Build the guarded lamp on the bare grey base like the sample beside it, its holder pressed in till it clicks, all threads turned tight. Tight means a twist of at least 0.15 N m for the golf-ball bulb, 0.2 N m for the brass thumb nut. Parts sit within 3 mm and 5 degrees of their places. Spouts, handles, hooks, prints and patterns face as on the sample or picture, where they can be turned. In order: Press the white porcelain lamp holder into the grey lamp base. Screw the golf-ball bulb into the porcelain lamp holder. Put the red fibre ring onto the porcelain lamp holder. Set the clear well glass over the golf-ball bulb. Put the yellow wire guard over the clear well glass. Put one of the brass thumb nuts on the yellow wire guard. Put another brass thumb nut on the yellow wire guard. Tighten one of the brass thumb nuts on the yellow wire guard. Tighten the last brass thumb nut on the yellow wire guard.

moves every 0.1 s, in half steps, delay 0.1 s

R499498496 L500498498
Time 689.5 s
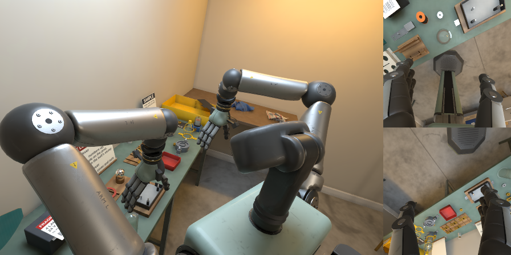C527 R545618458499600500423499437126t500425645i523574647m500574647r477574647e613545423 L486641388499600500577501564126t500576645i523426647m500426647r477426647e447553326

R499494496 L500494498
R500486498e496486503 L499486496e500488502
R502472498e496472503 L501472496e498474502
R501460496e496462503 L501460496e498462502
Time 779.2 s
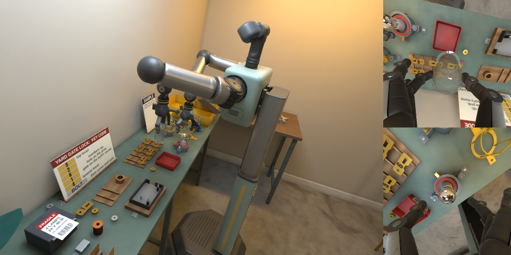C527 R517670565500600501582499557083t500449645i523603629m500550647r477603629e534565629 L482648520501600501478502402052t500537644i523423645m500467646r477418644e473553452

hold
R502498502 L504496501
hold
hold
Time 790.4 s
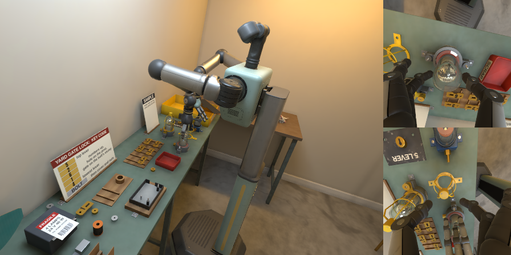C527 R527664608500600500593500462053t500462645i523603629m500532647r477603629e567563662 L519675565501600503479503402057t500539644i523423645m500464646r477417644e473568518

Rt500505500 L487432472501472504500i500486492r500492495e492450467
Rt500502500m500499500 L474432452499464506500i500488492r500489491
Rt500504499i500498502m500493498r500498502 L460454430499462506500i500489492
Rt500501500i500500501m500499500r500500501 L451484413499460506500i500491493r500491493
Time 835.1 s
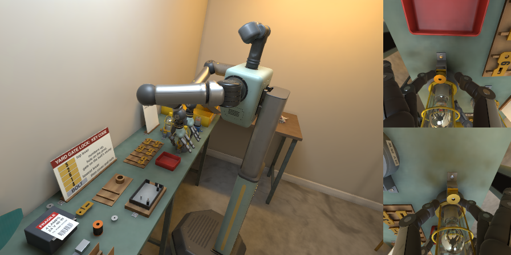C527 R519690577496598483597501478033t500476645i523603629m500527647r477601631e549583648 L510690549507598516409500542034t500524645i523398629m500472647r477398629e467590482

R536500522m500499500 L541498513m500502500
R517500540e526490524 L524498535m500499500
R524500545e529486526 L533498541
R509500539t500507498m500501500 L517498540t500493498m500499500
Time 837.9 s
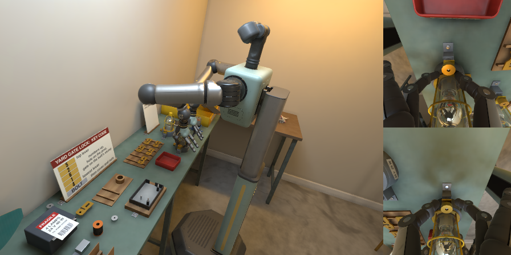C527 R524690584495598483597501477030t500475645i523603629m500523647r477601630e555582654 L516690555507598516409500542029t500524645i523398629m500478647r477398629e468591491

R481498505 L483496509
R465498508 L468496513
R474500490500498498500 L473498494
R493500469 L487500470
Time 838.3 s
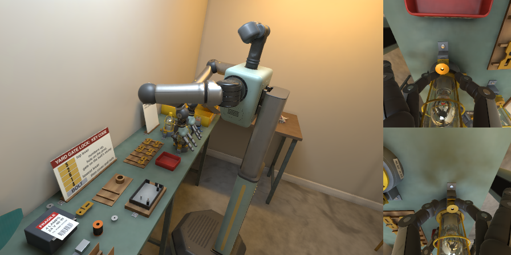C527 R520690585496598483597501477030t500475645i523603629m500523647r477601630e554581653 L512690557507599516409500542029t500525645i523398629m500477647r477398629e467591490

R490498455 L483500458
R488498451 L478500453m500506498
R520498460500502502500m500491499 L511500456m500510498
R557498474m500490498 L551500463m500511497
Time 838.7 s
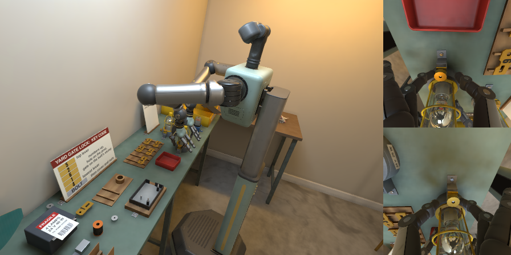C527 R519690579497598483598500479037t500475645i523603629m500530648r477601630e549583648 L510690551507599516409500542037t500525645i523398629m500469648r477398629e467590482

R552500506m500496499e519498517 L552500495m500504499e503508532
R524498533m500501500 L529498530m500500501
R518500546 L525498542m500498501
R520502545t500506499 L531498539t500495499
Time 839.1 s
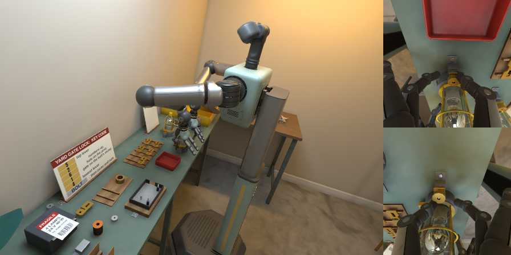C527 R525690577495598483598501478033t500470646i523603629m500521646r477602630e551583651 L516690548506599516409499541033t500529646i523398629m500479646r477398629e467591485

R488500535t500509499 L494498537t500492499
R446498519t500509499 L453498532t500491498
R452498492t500504499 L452498502t500496499
R480500467t500501500 L475500470t500499500
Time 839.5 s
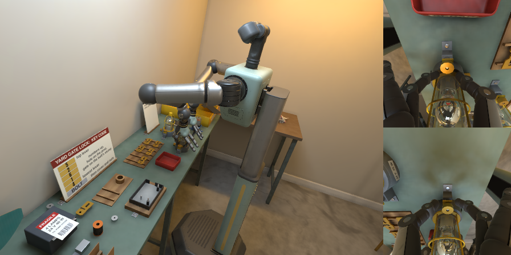C527 R522690586496598483598500478030t500476645i523603629m500523647r477602630e554582654 L514690557507599515409499542030t500525645i523398629m500477647r477398629e467591491

R489498457t500499500 L481500461t500501500
R487498456m500495499 L479500459
R520500464m500491499 L512500460m500510498
R557500478t500499500m500491498e507504505 L553500465m500511497e503508504
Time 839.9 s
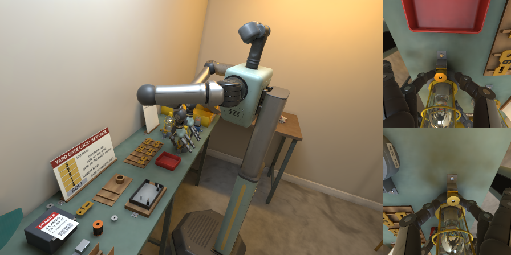C527 R519690578496598483598500478035t500476645i523603629m500529648r477602630e549583649 L510690550507599516409500542037t500524645i523398629m500470648r477398629e467590482

R552498506m500497500 L552500495m500504499
R521496531m500501500 L529498528m500499500
R517500544 L525498542m500498501
R520502545t500506499m500501500 L529498542
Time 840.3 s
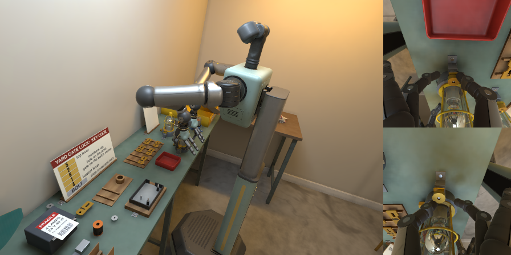C527 R525690577496598483598501478034t500471646i523603629m500522646r477602630e551583651 L516690548506599516409499541033t500529645i523398629m500479646r477398629e467591485

R488502536t500508498 L496498539t500491499
R447498521t500509498 L453498532t500491499
R452496492t500504499 L452498502t500496500
R480500467t500501500 L475500470t500499500
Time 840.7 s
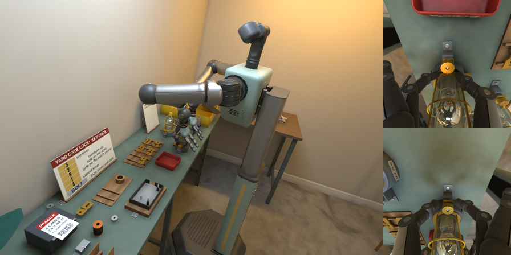C527 R521690586496598483598500478030t500475645i523603629m500523646r477602630e554582654 L514690557507599515409499542030t500525645i523398629m500477647r477398629e468591491

R489500457t500499500 L481500459t500501500
R487498456t500499501 L479500457
R520498464m500492499e486502486 L512500460m500509498e501496480
R557498478m500491499 L553500467m500510498
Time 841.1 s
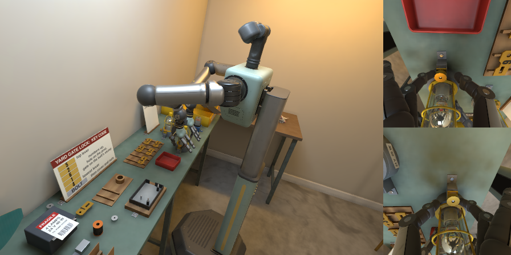C527 R519690579496598483598500478035t500476644i523603629m500529647r477602630e549583649 L510690550507598516409500542036t500524645i523398629m500470648r477398629e467590482

R552498506m500497500 L552500495m500504499
R523498531 L529498528m500501500
R517502544t500502499m500501500 L525496542m500499500
R520502545t500505498 L531498541t500495499
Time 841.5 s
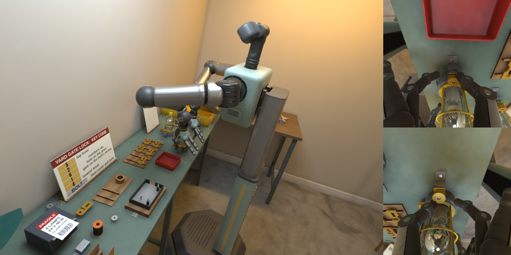C527 R525690577496598483598501478033t500471646i523603629m500522647r477602630e551583651 L516690548506599516409499541033t500529646i523398629m500479646r477397629e467592485

R488502538t500508498 L496498539t500492498
R449498521t500509498 L453498532t500491498m500499500
R452498492t500504499 L452498502t500496499
R480500467t500501500 L473500470t500499500
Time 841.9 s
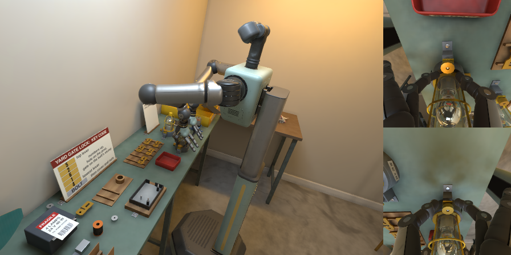C527 R522690586496598483598500478030t500475645i523603629m500523647r477602630e555582654 L514690557507599515409499542030t500525645i523398629m500478646r477397629e468592490

R489498457t500499500 L479500461t500501500
R486498452 L478502455e495486458
R517498457m500493499e486506486 L510502452m500510498
R557498474m500491498e505502503 L550500461m500511498
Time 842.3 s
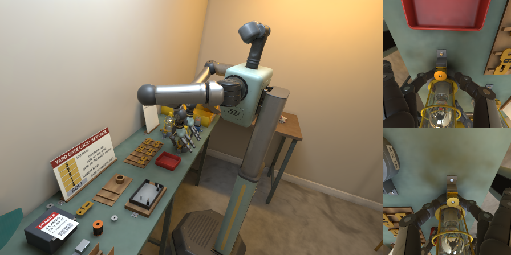C527 R519690579496598483598500478035t500476645i523603629m500529648r477602630e549583649 L510690551507599516409500542037t500524644i523398629m500469648r477397629e467590483

R552498506m500497499 L552498493m500505499
R522498533 L529498530m500501500
R516500546t500501500 L526498544m500498500
R521502553502500500500m500501501 L533496549502500500500t500499501m500498501
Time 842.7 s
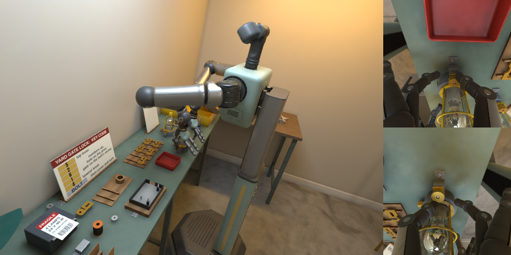C527 R525690576496598482598500479031t500473645i523603629m500522646r477602630e551583651 L516691546506599515409499541029t500525644i523398629m500479646r477397629e467592485

R507502539500490498500t500507499 L516496550504488497500
R486502523500480498500t500510498 L496496535502476498500t500492499
R479498493500474500500t500509498 L482498501500468500500t500492499
R483498472502472500500t500502500 L482498475500466500500t500497500
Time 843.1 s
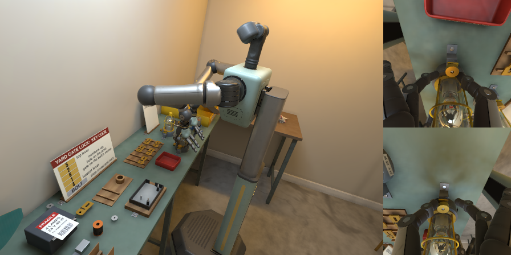C527 R525691584498598482599500486031t500474645i523603629m500523647r477602630e555582654 L517690555505599516405499531032t500527646i523398629m500477647r477397629e468593491

R490498475502472500500 L488500476500478500500
R496498487500476500500t500498500 Lt500501500
R502500500500486500500t500499500 L502500500
hold
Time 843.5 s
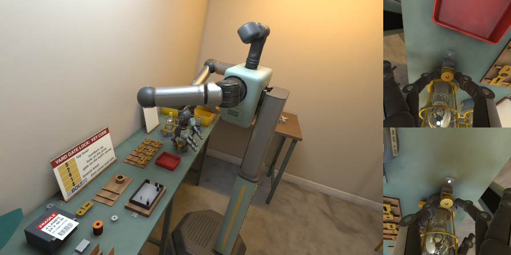C527 R522690580502599483600500507029t500476645i523603629m500523647r477602630e550581650 L514690551502599517401500515030t500524645i523398629m500477647r477397629e468593487

hold
hold
hold
hold
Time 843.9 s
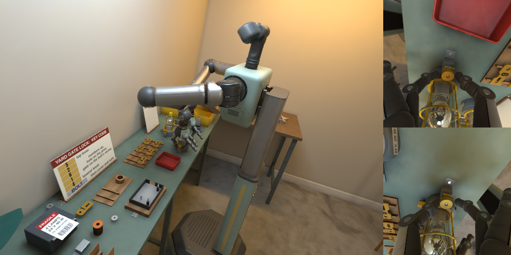C527 R523691581502599483600500509030t500475645i523603629m500523647r477602630e549581649 L514690551502599517401499516030t500525645i523398629m500477647r477397629e468593487

R499498496 L500498498
R499498496 L498498498
hold
hold
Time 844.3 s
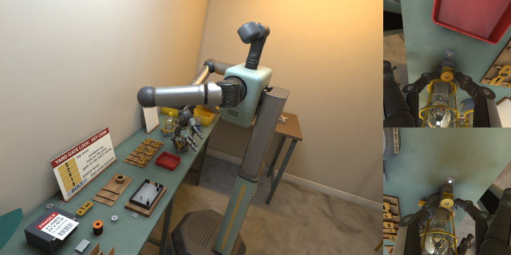C527 R522690580502599483600500509030t500475645i523603629m500523647r477602630e549581649 L514690551502599517401499516030t500525645i523398629m500477647r477397629e468593487

hold
R502500502500506500500t500503500m500496500r500501499 L504498499500512500500t500496500m500504500
R502500502500512500500t500505500m500494500 L504498501500522500500t500494500m500506500
Rm500494500 L502498502500516500500
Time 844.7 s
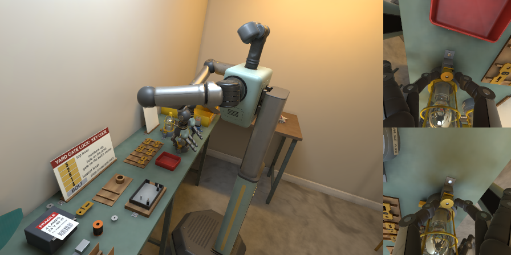C527 R522691580501599483600500505027t500476645i523603629m500521647r477602630e549581649 L514690551503599517402500521028t500524645i523398629m500478647r477397629e467593486

R504498499t500505500m500494500 Lt500494500m500506500
Rt500501500m500497499 Lt500496498m500507497
Rt500509497i500497502m500484494r500499500 Lt500487495i500505504m500520492r500505504
Rt500518492i500494505m500473486r500497503 Lt500480491i500506505m500530484r500506505
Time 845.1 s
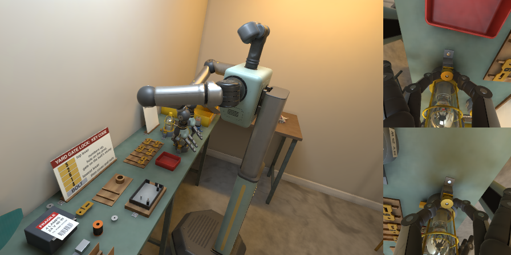C527 R522691580501599483600500503022t500479645i523603629m500519648r477601631e550581650 L514690551504599516403500526020t500520645i523398629m500482647r477398629e467593486

Rt500521490i500494505m500468483r500494505 Li500506505m500529485r500506505
Ri500494505m500470485r500494505 Li500506505m500529486r500506505
Rt500521491i500494505m500469484r500493505 Li500506505r500506505
R502496500t500522490i500493505m500468483 L504496499t500481492i500507505r500507505
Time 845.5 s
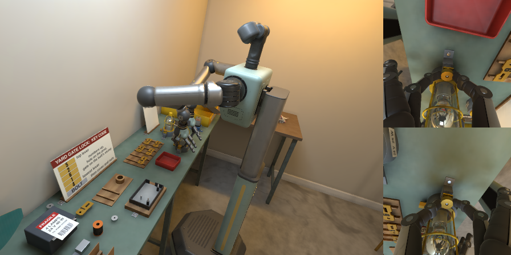C527 R522691580501599483600500504019t500480644i523596635m500517646r477595636e550581650 L514690551504599516403500526018t500519645i523405635m500483646r477405635e467593486

R502496502i500493504r500496502 Li500507504r500507504
R502496502500502502500i500494504 Li500505503r500507504
Ri500493504 Li500506503r500507504
Ri500493504r500503498 Li500507504r500507504
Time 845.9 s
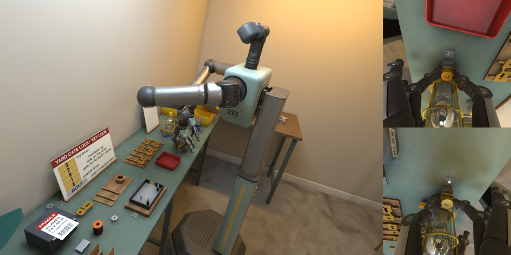C527 R522691580501599483600500503019t500480644i523588640m500517646r477585642e550581650 L514690551504599516403500526018t500519645i523412640m500483646r477413640e467593487

Lr500507504
L504496499500504500500i500506503
R502496502500502500500i500497501 L504496499500510500500
R502496502500496500500 L502496500500516500500
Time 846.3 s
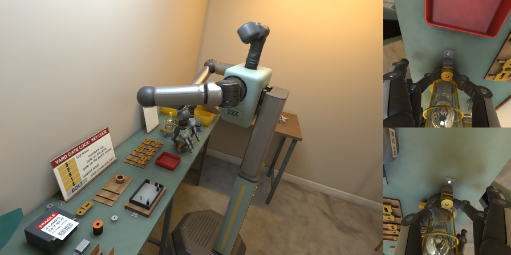C527 R522691580501599483600500503019t500481644i523582644m500517646r477585643e550581650 L514690551505599516404500528018t500519645i523420644m500483646r477420645e467593487

R502496502500484500500i500497501 L502496500500524502500
R502496500500474500500e488486492 L502496500500530502500e496486501
R502496500500468500500 L502496502500532500500
R502496502500478502500 L502496502500528500500
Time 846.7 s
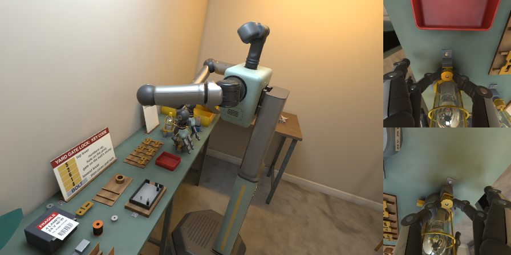C527 R522691580503598483599500517018t500481644i523579645m500516646r477585642e549580649 L514690551507599515411499545018t500519645i523421645m500483647r477421645e467591487

R502496500500498502500 L504496499500522500500
R504496499500510500500 L504496499500514500500t500482492i500501500m500528486r500501500
R504496499500512500500 L504496499500508500500
R502498500500500500500 L502498500500500500500
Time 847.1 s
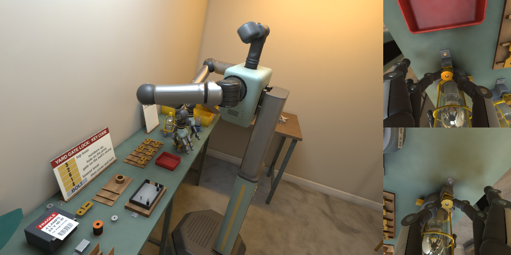C527 R522691581503599483598500518018t500481644i523579645m500516646r477585642e548580648 L514690551509599514417500556018t500519645i523422645m500483647r477422645e467590487

Lr500501500
hold
hold
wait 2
R504498499500508502500
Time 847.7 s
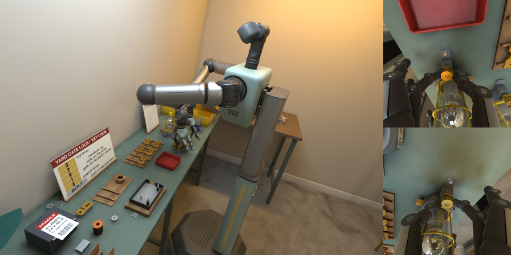C527 R522691581504599483598499519018t500481644i523579645m500516646r477585642e548580648 L514690551509599514417500555018t500519645i523422645m500483647r477423645e467590487

R504498499500516502500
R504498499500524500500
R504498499500532500500
R504498499500536500500
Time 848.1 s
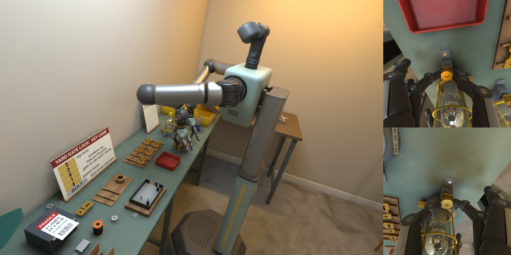C527 R522691580501599483600500505018t500481644i523579645m500517646r477585642e549581649 L514690551509599514417500555018t500519644i523422645m500483647r477423645e467590487

R504498499500536500500
R504498499500536500500
R504498499500534500500
R504498499500526500500
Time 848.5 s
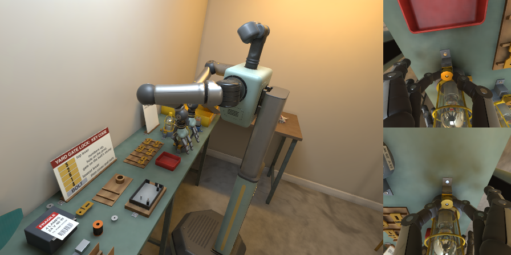C527 R522691580497599483598500479018t500481644i523579645m500517646r477586642e552583651 L514690551509599514417500555018t500519644i523422645m500483647r477423645e467590487

R504498499500518502500
R504498499500514502500
R502498498500512500500
R502498498500512500500
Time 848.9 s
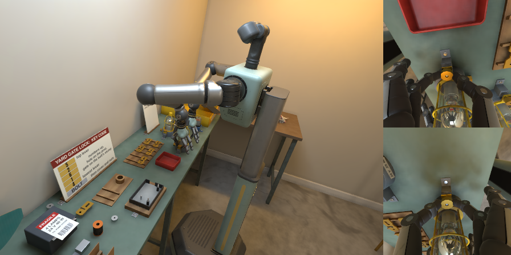C527 R523691581494598484594500466019t500480644i523579645m500517646r477586642e553585652 L514690551509599514417500555018t500519644i523422645m500483647r477423645e467590487

R502498498500514500500
R502498498500514500500e498498498
R501498496500512502500
R499496494500512502500
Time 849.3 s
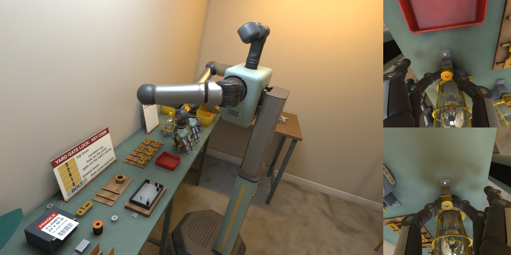C527 R523691581493599485591500458017t500481644i523579645m500516646r477586642e553585652 L514690551509599514417500555018t500519644i523422645m500483647r477423645e467590487

R499496494498512500500
R499498494498512500500
R499496494500514502500
R499496494500524502500
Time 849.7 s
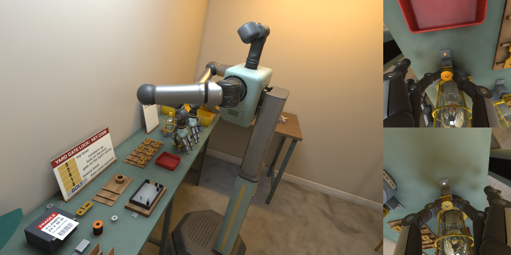C527 R523691581492599485587500450017t500481644i523579645m500516646r477586642e554585652 L514690552509599514417500555018t500519644i523422645m500483647r477423645e467590487

R499498492498530502500
R497496492498522502500
R497496492500514500500
R495496493500508500500
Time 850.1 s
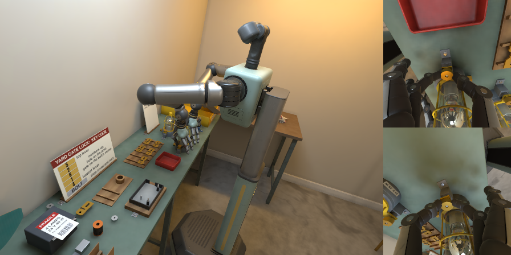C527 R524691581489599487578500437016t500481644i523579645m500516646r477586642e554587653 L514690552509599514417500555018t500519644i523422645m500483647r477423645e467590487

R495496493498508502500t500522490i500499501m500468484
R495496493498508502500
R495496493500508502500
hold
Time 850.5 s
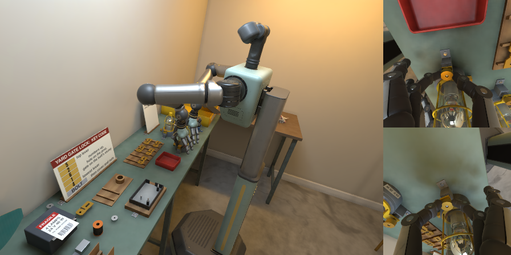C527 R524691581489599487575500433017t500481644i523578645m500516646r477586642e554587653 L514690552509599514417500555018t500519644i523422645m500483647r477423645e467590487

hold
R502498498500500500500
hold
Rm500470484
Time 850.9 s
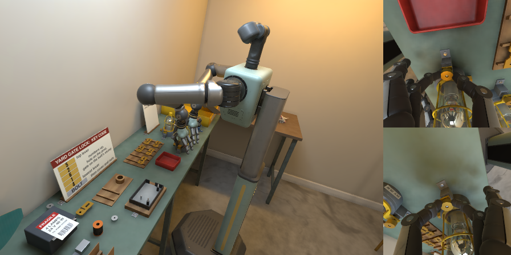C527 R524691581489599488574500433016t500481644i523578645m500515646r477586642e554587652 L514690551509599514417500555018t500519644i523422645m500483647r477423645e467590487

R499498496
R502498500500500500500
hold
R502498498
hold
R502498500500500500500
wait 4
Rt500512495m500483493r500501499
Rt500501500m500498500r500501500
Rt500499500m500501500
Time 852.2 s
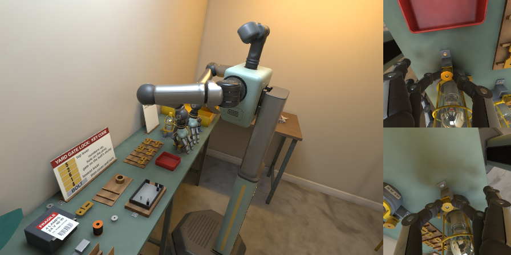C527 R524691582490599488575500434015t500482644i523578645m500515646r477586642e554587653 L514690551509599514417500555018t500519644i523422645m500483647r477423645e467590487

Rt500499500
Rm500500499
Rt500499500r500499501
Rt500496500i500502499m500504500r500501500
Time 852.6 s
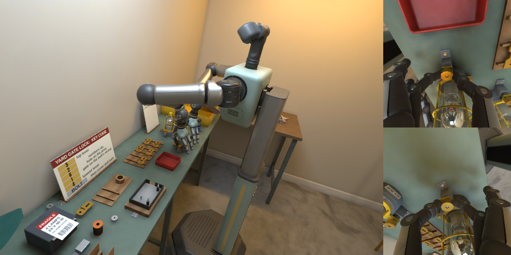C527 R524691582490599488575500434020t500480644i523578645m500517646r477587641e554587653 L514690551509599514417500555018t500519644i523422645m500483647r477423645e467590487

hold
Rm500504500
Rt500499500i500509495m500503500r500507496
R499498496498496502500i500514492r500510493
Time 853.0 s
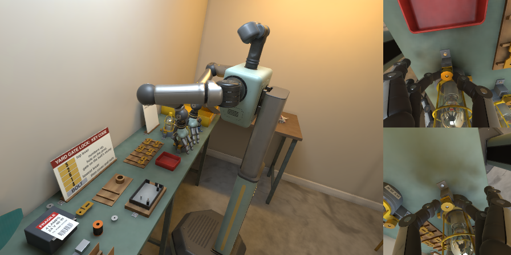C527 R524691582490599488575500433027t500476644i523579645m500521646r477586642e554587653 L514690551509599514417500555018t500519644i523422645m500483647r477423645e467590487

R495498493498484502500i500514492r500513490
R492498491498466502500t500499500i500513491r500511491
R495496495498446502500i500510492
R498496498500434500500i500507494r500505496
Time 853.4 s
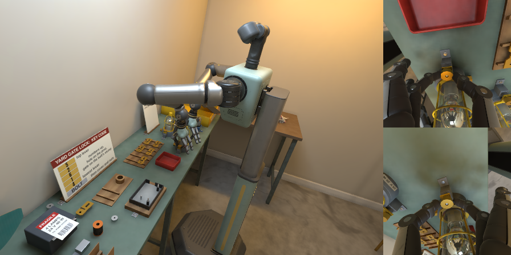C527 R522691580491598485586500449029t500476644i523596635m500522646r477599632e554587652 L514690551509599514417500555018t500519644i523422645m500483647r477423645e467590487

R498498498500432500500i500505496
R497498496498436500500e482480487
R497498496498446500500
R498498500500460500500i500500499
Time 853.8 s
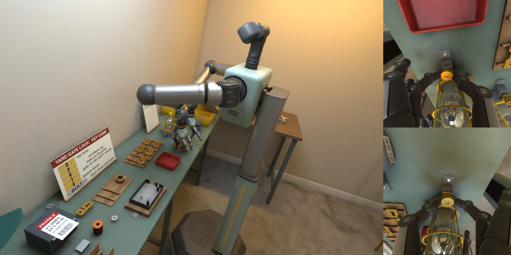C527 R522690580499598482600500495029t500475645i523602630m500522646r477603629e551583651 L514690551509599514417500555018t500519644i523422645m500483647r477423645e467590487

R502498500
R502498500500496502500i500501499
Ri500504496
R502500500500500500500i500504496
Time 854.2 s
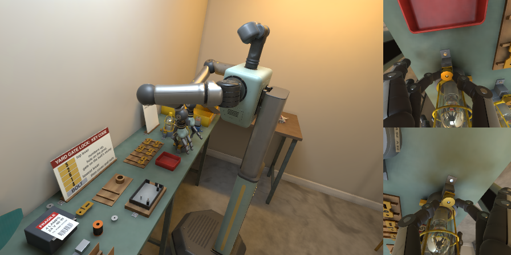C527 R521690580501598482600500508030t500475645i523600632m500523646r477603629e549581649 L514690551509599514417500555018t500519644i523422645m500483647r477423645e467590487

hold
R502498500i500502498
R504498501
R507500503
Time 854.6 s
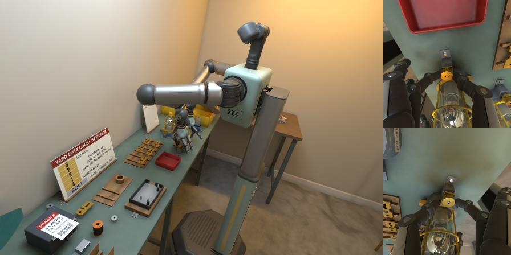C527 R522690580501598482600500508030t500475645i523599632m500523646r477603629e549581649 L514690551509599514417500555018t500519644i523422645m500483647r477423645e467590487

R509500505502498502500
hold
hold
hold
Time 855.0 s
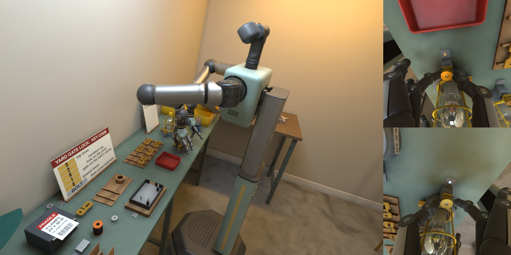C527 R522690581501599483600501509030t500475645i523599632m500523646r477603629e550581650 L514690551509599514417500555018t500519644i523422645m500483647r477423645e467590487

R502498500500514500500t500502500m500498500
R502498500500524500500t500504500m500496500
R504500499500518500500
Rt500504500m500496500
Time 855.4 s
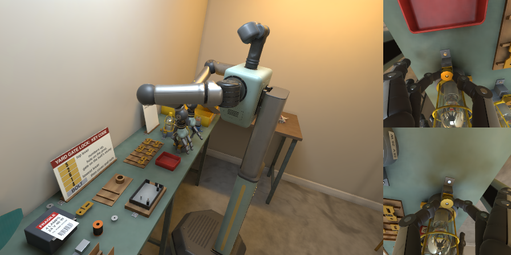C527 R522690581499599483600501498026t500477644i523599632m500521646r477603629e551582650 L514690551509599514417500555018t500519644i523422645m500483647r477423645e467590487

Rt500504500m500496500
Rt500499500m500496500
Rt500503499m500495498
Rt500512495i500501499m500482492r500497502
Rt500522491i500497502m500471485r500494505
Rt500524490i500495504m500468483r500494505
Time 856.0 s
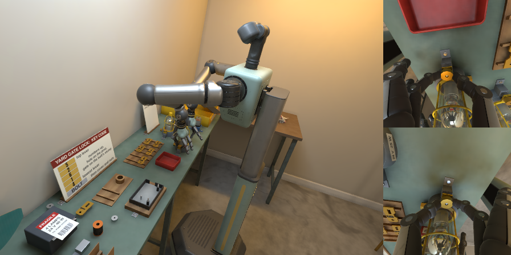C527 R523691580499599483600500497019t500480644i523599633m500516645r477601631e551582651 L514690551509599514417500555018t500519644i523422645m500483647r477423645e467590487

R502498500500502500500t500523490i500494504r500494505
R502498500500508500500i500496503m500468483r500494505
R504498499500514500500r500493505 Lt500482493m500529485
R504498499500518500500r500493505
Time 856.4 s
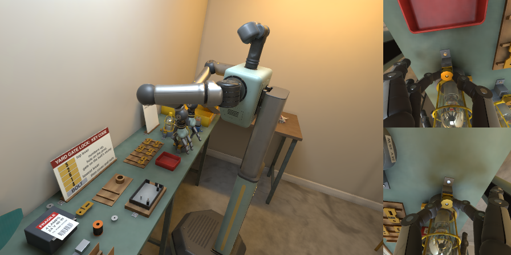C527 R522691580499599483600500493018t500481644i523589640m500516645r477594636e551583651 L514690551509599514417500555018t500519644i523422645m500483647r477423645e467590487

R504498499500520500500
R502498500500516500500i500499500r500496503
R502498498500510500500
Rr500499500
